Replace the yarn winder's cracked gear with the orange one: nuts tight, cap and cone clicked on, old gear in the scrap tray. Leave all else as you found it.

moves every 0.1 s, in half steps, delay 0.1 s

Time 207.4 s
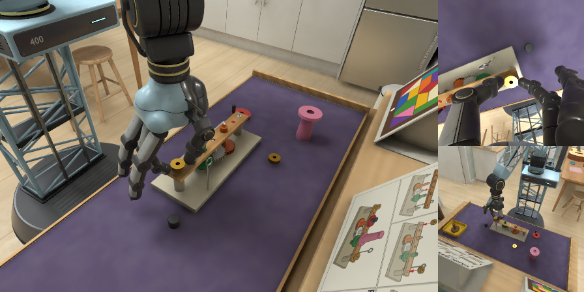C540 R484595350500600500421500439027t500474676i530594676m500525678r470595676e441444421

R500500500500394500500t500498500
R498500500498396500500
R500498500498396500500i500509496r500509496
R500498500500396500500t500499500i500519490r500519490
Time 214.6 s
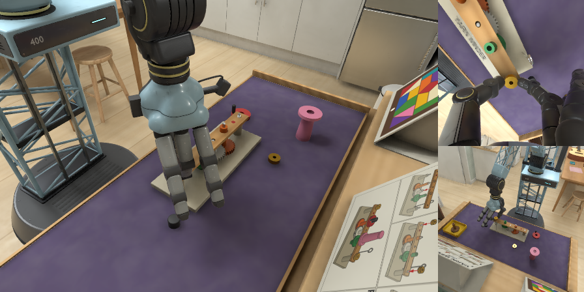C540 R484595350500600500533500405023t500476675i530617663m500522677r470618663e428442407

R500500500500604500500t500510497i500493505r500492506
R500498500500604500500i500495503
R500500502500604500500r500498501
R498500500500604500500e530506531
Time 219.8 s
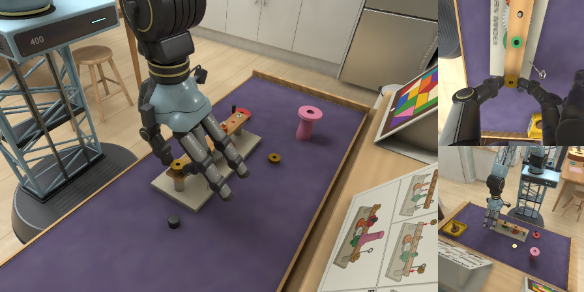C540 R484595350500600499587499450023t500476675i530619662m500522678r470619662e423442402

R500500502502542500500t500511496i500492506m500483494r500492506
R500500500502580500500i500492506r500492506
R500498502500600500500i500492505r500492505
R500500502500604500500i500492505r500492505
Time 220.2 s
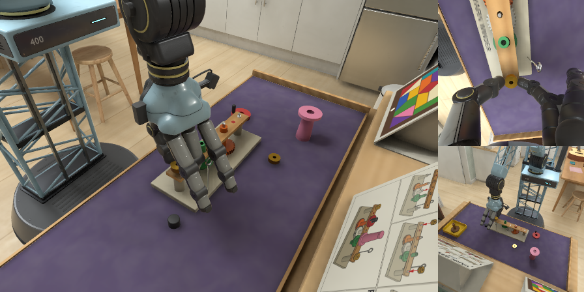C540 R484595350501600500562500422023t500476675i530611668m500522678r470611668e425442404

R500500502500606500500i500493504r500493504
R500500500502606500500i500493504r500493504
R500498500502604500500
R500498500500604500500i500495502r500495502
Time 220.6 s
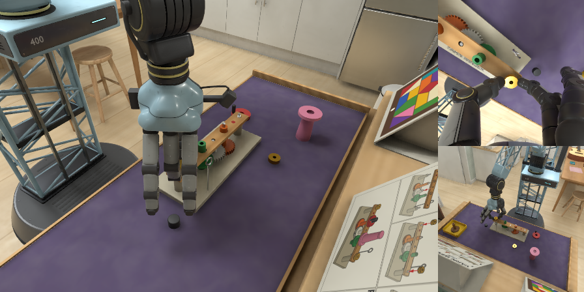C540 R484595350501600500492500400023t500476675i530602673m500522678r470602673e432442411

R500500500500604502500
R500500502500604500500t500511497i500497501r500497501e532508531
R500500500502604500500t500508498i500498501m500487496r500498501
R500498502502604500500t500503499i500500501m500495499r500500501
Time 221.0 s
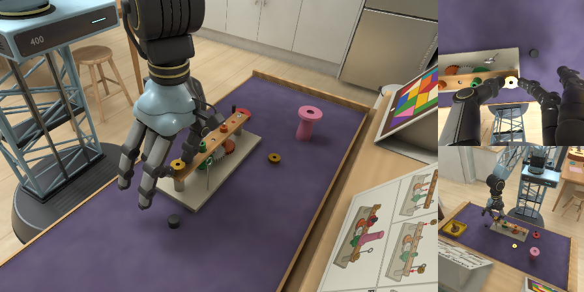C540 R484595350501600500426500433023t500476675i530598675m500522678r470597675e439444418

R500500502500600500500t500500499i500501500m500501500r500501500
R500500502500538500500i500501499r500501499
R500500500500456500500t500499500m500501500
R499500496500406500500
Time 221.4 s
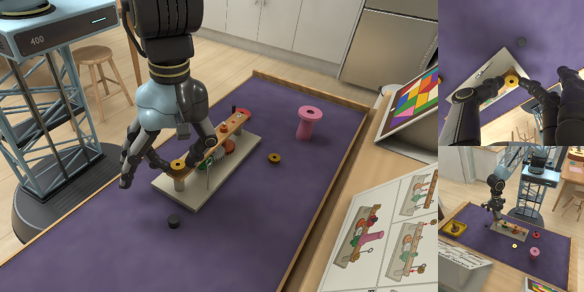C540 R484595350501600500404501471026t500475675i530598675m500525678r470598675e444445423

R500500498498394500500t500497500m500501499
R500498500498394500500
R498498500498396500500
R498500500500396500500
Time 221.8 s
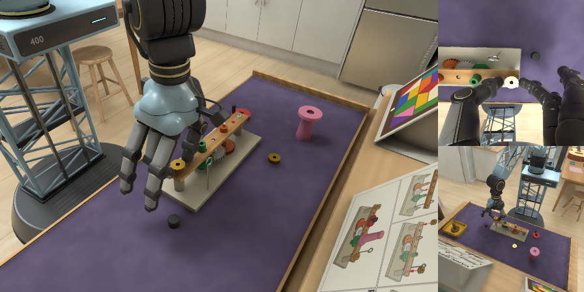C540 R484595350500600500458500409030t500472675i530598674m500525677r470598674e436443415

R500500500500396500500i500510495m500501500r500510495
R500498500500396500500i500518489m500501501r500518489
R500498500500396500500t500499501i500517490r500517490
R500500500500396500500i500518487r500518487
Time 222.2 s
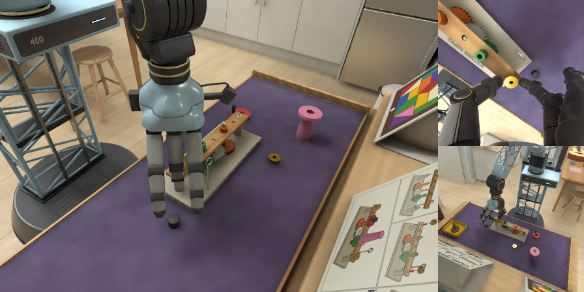C540 R484595350500600500531500405031t500472675i530614666m500527678r470614666e429442408

R500500498500396500500t500503501m500497500
R498500500500396500500t500505500m500495500
R498500500500448500500t500502499i500502498m500497499r500502498
R500500500500528500500t500505498i500499500m500491497r500499501
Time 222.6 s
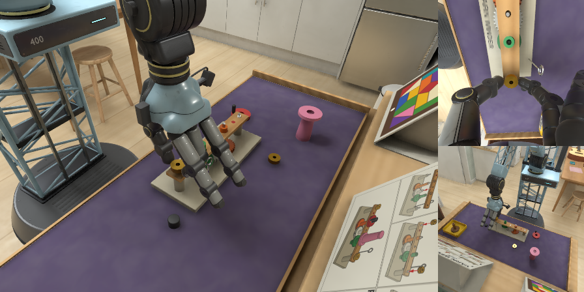C540 R484595350500600500581500442027t500474676i530623659m500524678r470623658e424442402

R502500502502586500500t500509497i500496504m500485495r500495504
R500500502502606500500t500511497i500493506m500483494r500492506
R498500500500606500500i500493505r500491507
R500498500500606500500i500492506m500483495r500492506
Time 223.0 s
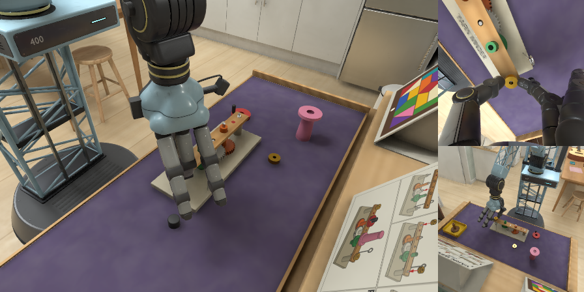C540 R484595350500600500528500404023t500476675i530615665m500522677r470615665e430442408

R500498500500604500500i500494505r500492505
R498500500500604500500i500493505m500483494r500492505
R498500502500604500500i500497502r500492505e530506531
R500500502502606500500m500484494r500492505
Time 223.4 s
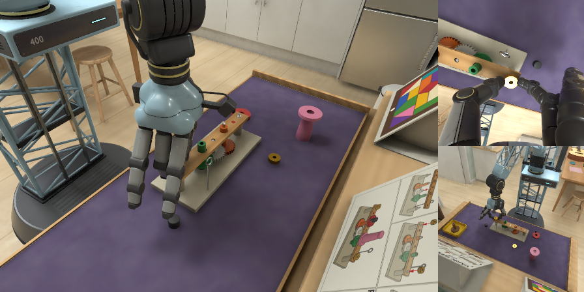C540 R484595350500600500454500411023t500476675i530607671m500522678r470606671e437443416

R498500500502604500500t500509497m500485495
R500500502500604500500t500504499i500501499m500493498r500499500
R500500502500604500500t500501500m500500501r500504497
R500500502500566500500t500499500i500502499m500501500r500505497
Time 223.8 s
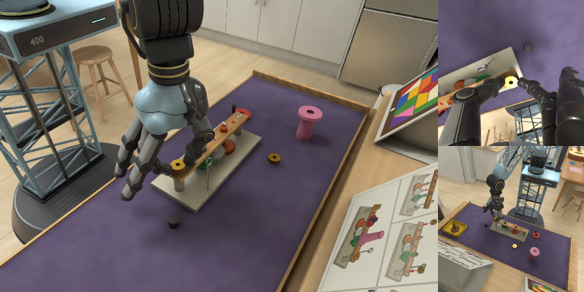C540 R484595350501600500409500458023t500476676i530605672m500523678r470601674e442444420

R500500502500488500500
R498500500500424502500t500499500m500500499
R498500498498396500500t500498499m500500499
R500500498498394500500t500497500m500502500
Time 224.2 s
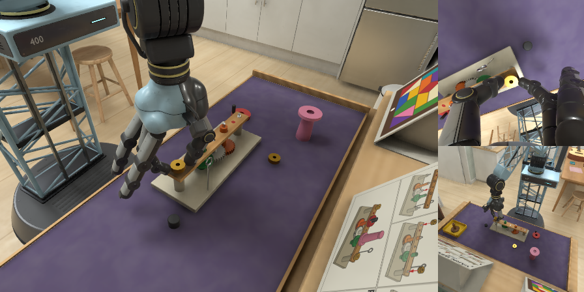C540 R484595350500600500422500437027t500474676i530606672m500525678r470606671e441444419

R500498500500394500500m500502500
R500498500500396500500i500504498r500502499
R500500500500396500500i500511492r500510493
R498500500500396500500t500499500i500512491r500513491
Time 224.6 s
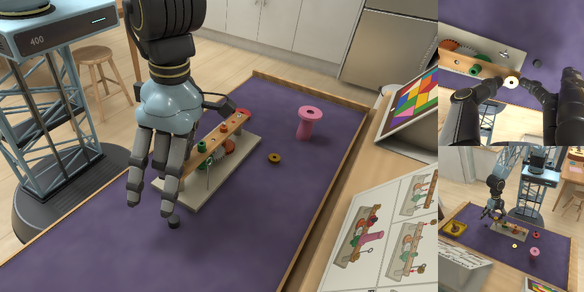C540 R484595350500600500477500403031t500472676i530607671m500526678r470607670e435443414

R500500500500396500500i500511492r500513490
R500498498500396500500i500509493r500509493
R500498500500396500500t500503500i500507493m500497500r500507494
R498500500500396500500t500505500m500495500
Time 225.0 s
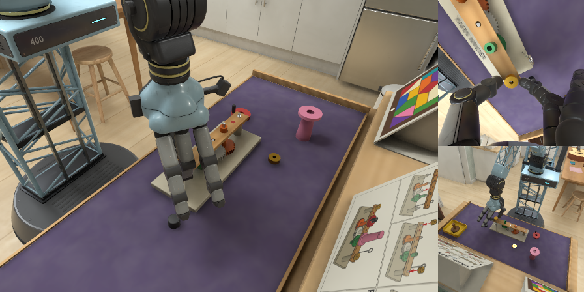C540 R484595350500600500550500413032t500471676i530622660m500527678r470622660e428442407

R498500500500420500500t500501500m500499500
R500500500500496500500t500503499i500503497m500495498r500499501
R500500500500568500500t500506498i500501499m500489496r500493505
R502500502502602500500t500510497i500497502m500482494r500493506
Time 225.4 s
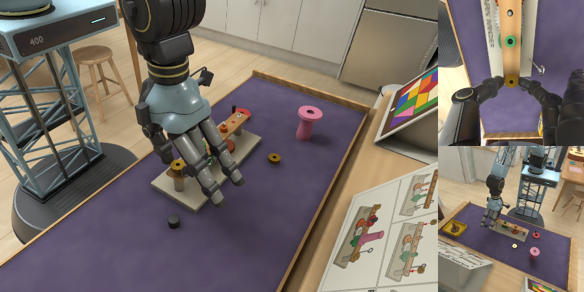C540 R484595350500600500573500432026t500475675i530619662m500524678r470624658e424442403

R500500500502606500500i500494505m500484495r500492506
R500500500500606500500t500510497i500494504m500483495r500492506
R500498502500604500500i500496502m500484495r500492506
R500500502500604500500i500498502r500492505
